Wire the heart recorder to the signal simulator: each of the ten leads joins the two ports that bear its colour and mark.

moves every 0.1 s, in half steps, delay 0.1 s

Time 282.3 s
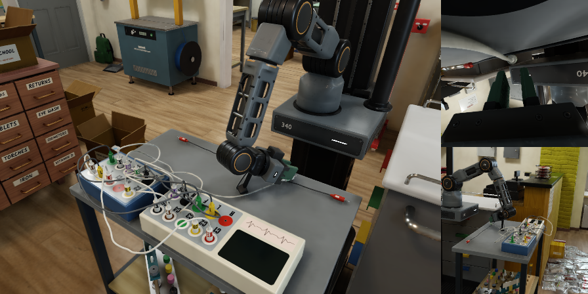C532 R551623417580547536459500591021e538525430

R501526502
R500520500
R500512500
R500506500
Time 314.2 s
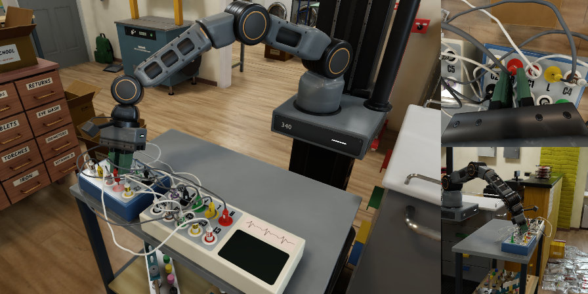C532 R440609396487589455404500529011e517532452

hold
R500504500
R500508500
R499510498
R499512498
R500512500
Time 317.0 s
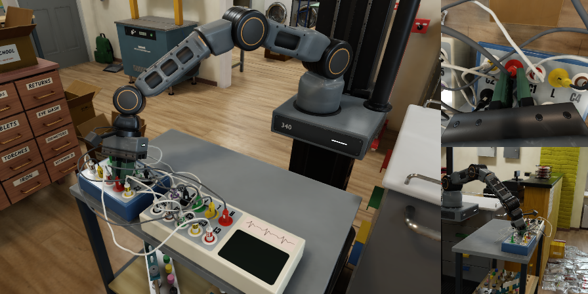C532 R440615396486588455404500529011e516535452

R498498501500500500511
hold
hold
hold
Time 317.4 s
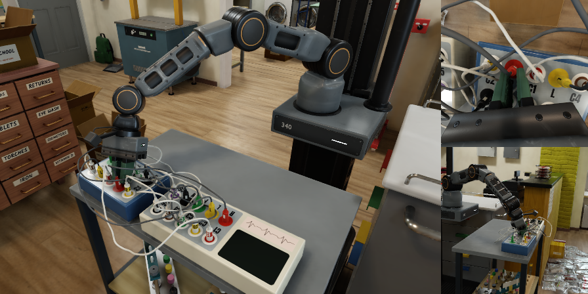C532 R440615396487588455404501529011e516535452

R500498500
hold
hold
R505480507508500497500
R507446517518500495500
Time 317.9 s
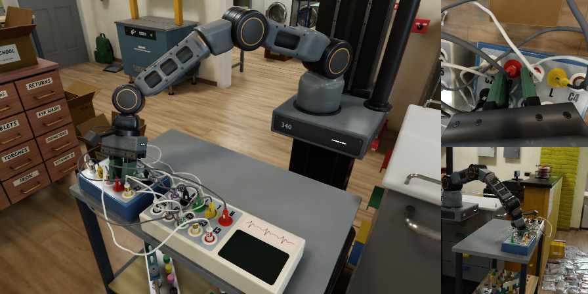C532 R440615396487588455404500529022e516535452

R507414524527500493500
R508402529530500491500
R511398534524500493500
R515398539512500496500
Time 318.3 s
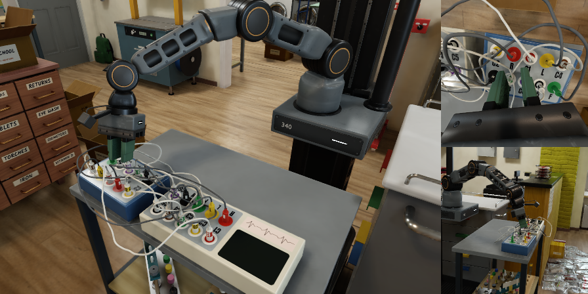C532 R441599401491595471404500529022e519529452

R525408551
R537424564502500499500
R548444576
R557460585
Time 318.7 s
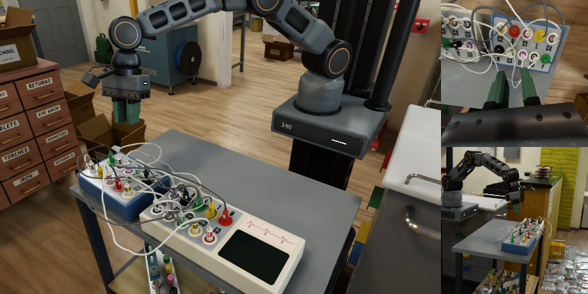C532 R445582409492597476404500529022e526514457

R561474587
R562484589
R562490586
R559492581
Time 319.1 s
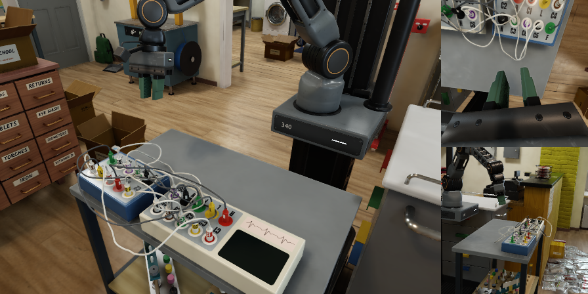C532 R459573430492597476404499529022e539498468

R543494558
R518498526
hold
hold
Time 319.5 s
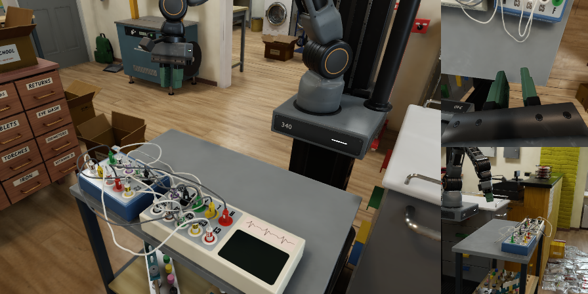C532 R468571442492597476404499529022e548491474

R500500500500500500540
R500500500500500500540
R500500500500500500540
R500500500500500500540
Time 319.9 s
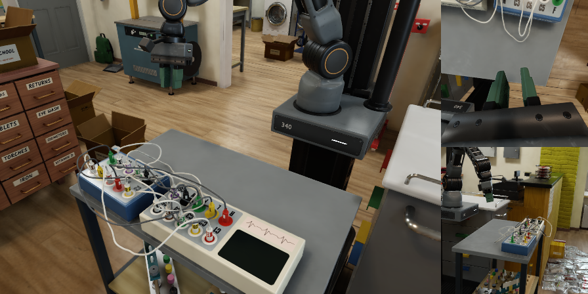C532 R468572442493597476404500529022e548492474

R500500500500500500540
R500500500500500500540
R500500500500500500540
R500500500500500500540
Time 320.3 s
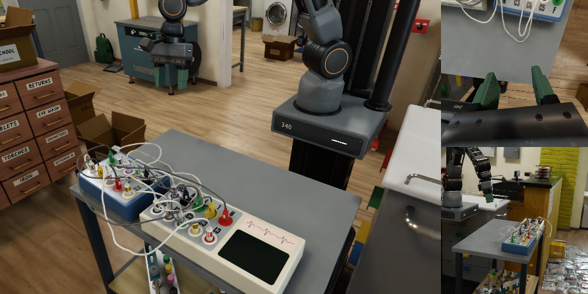C532 R468572442493597476404500529057e548492474

R500500500500500500532
hold
hold
hold
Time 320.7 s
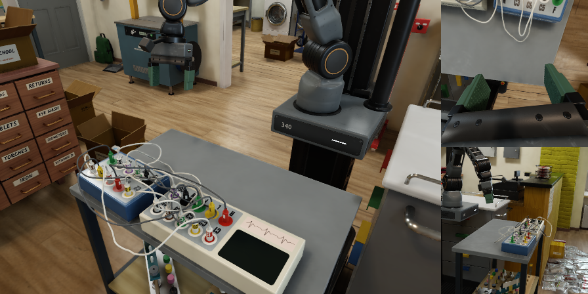C532 R468572442492597476404500529093e548492474

hold
hold
hold
hold
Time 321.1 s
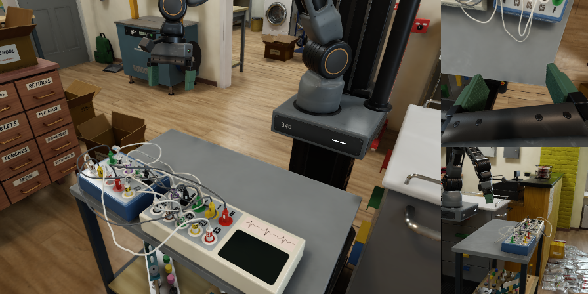C532 R468572442492597476404500529094e548492474

hold
hold
hold
hold
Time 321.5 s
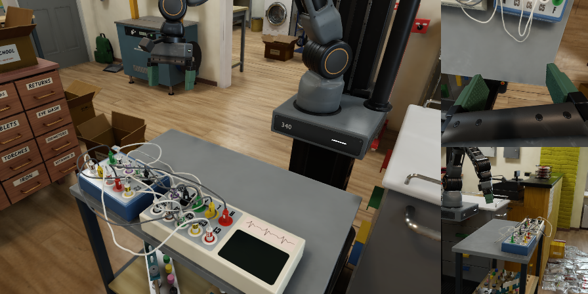C532 R468572442492597476404500529094e548492474

done
